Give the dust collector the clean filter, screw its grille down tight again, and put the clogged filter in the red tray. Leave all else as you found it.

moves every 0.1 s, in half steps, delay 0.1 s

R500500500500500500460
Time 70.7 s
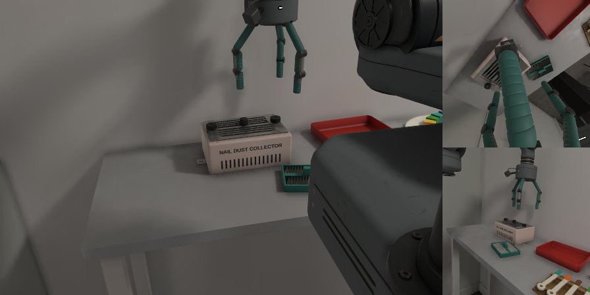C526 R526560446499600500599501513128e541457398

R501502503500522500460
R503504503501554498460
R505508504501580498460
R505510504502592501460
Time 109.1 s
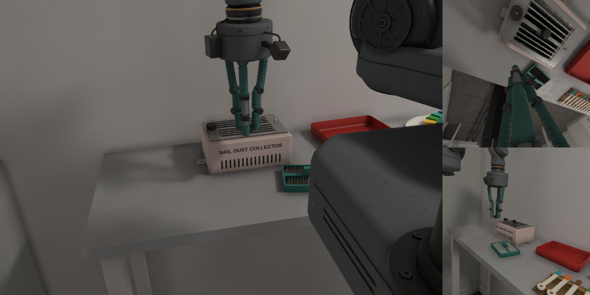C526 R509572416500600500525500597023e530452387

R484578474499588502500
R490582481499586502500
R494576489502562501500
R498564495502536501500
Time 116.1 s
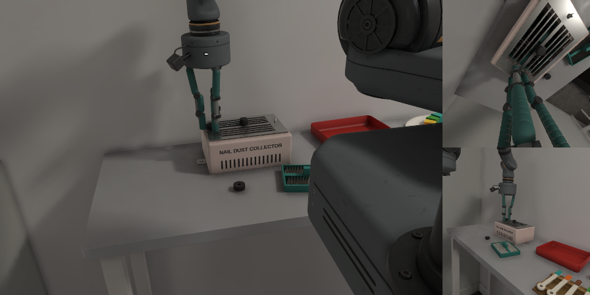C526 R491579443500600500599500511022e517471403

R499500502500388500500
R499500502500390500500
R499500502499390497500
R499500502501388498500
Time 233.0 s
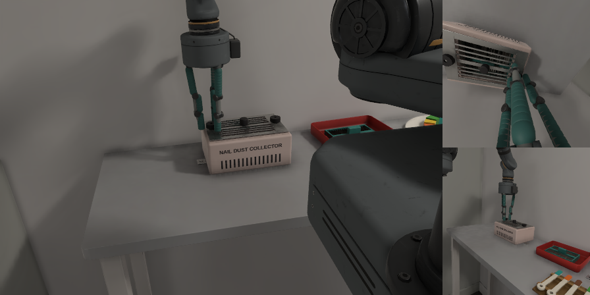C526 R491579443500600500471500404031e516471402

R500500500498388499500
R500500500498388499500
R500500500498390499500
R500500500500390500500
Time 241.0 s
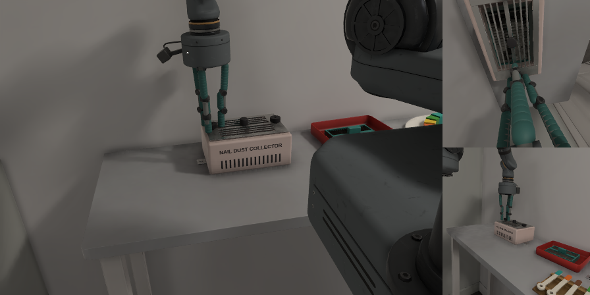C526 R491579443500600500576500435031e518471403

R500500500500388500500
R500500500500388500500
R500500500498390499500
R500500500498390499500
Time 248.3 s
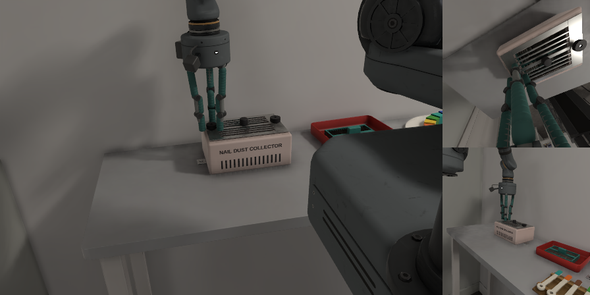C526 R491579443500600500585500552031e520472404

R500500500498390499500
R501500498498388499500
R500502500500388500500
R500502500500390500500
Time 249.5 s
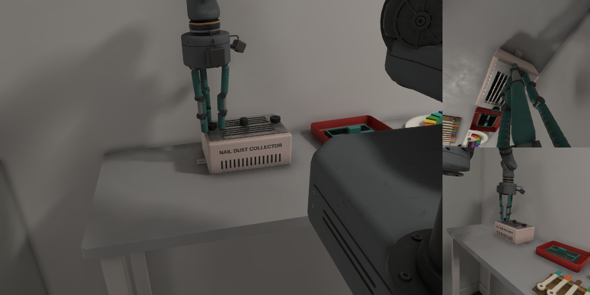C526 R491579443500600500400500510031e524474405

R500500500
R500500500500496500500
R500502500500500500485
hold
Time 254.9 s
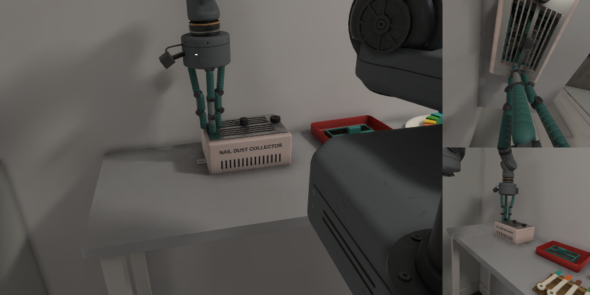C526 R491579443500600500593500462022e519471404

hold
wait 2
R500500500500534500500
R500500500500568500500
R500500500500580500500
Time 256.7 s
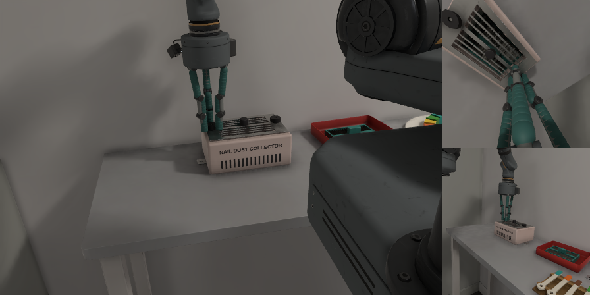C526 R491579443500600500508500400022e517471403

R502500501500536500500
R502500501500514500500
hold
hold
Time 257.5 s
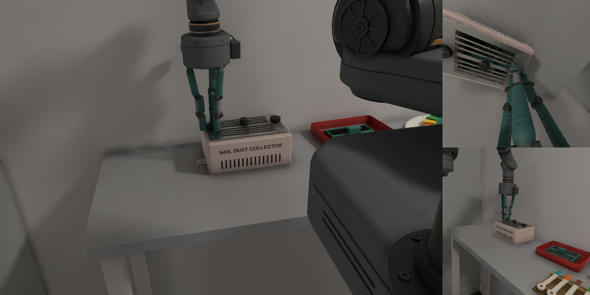C526 R491579443500600500471500404022e517471402

hold
R502500501501502498512
hold
R502500501500502500500
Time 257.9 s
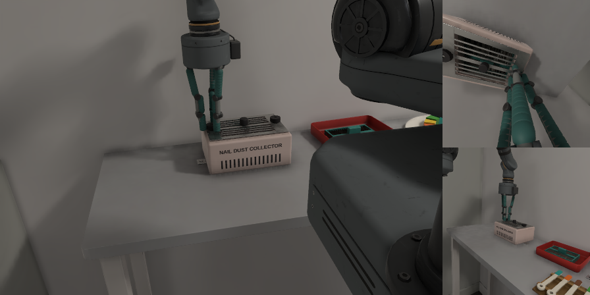C526 R491579443500600500468500405023e516471402

hold
R498496499500500500540
R499476497500500500540
R501454498500500500540
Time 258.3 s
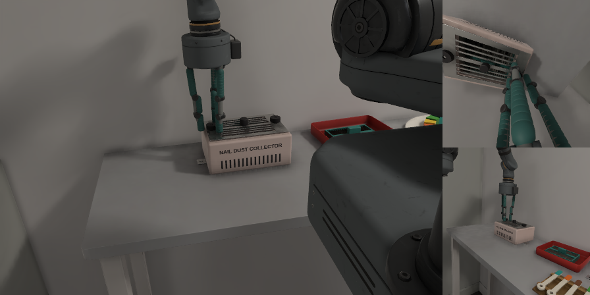C526 R491579443500600500467500405038e516471402

R505438493500500500535
R507430488
R510430480
R514436475
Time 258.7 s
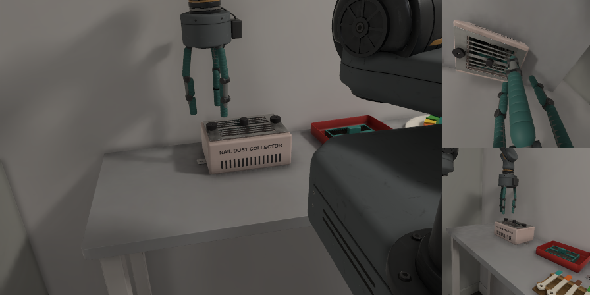C526 R492566441500600500467500405071e519465397

R513448477
R512462481
R506482490
R501496496
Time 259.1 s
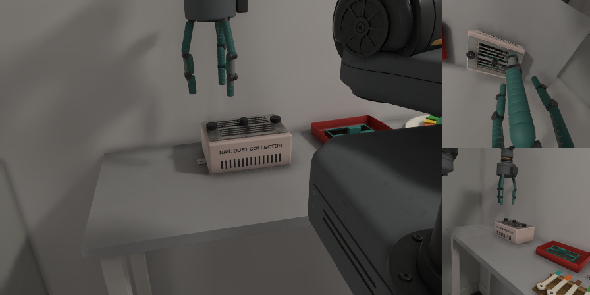C526 R494555437499600500467500405080e523458391

hold
hold
hold
hold
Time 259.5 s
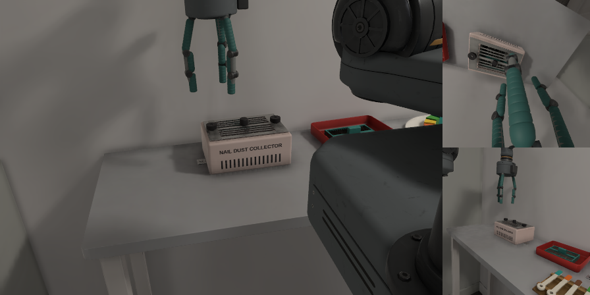C526 R495554436500600500467500405080e524457391

hold
hold
hold
hold
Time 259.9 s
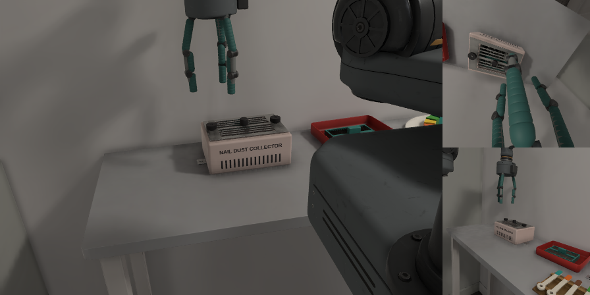C526 R495554436500600500467500405080e524457391

hold
hold
hold
hold
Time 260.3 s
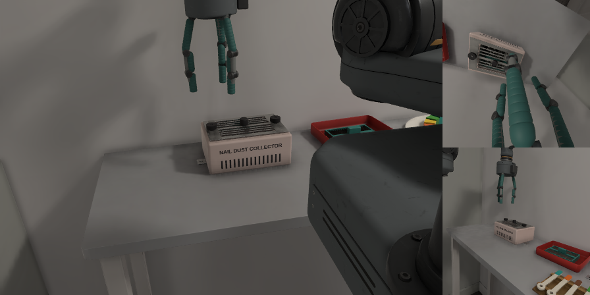C526 R495554436500600500467500405080e524458391

done
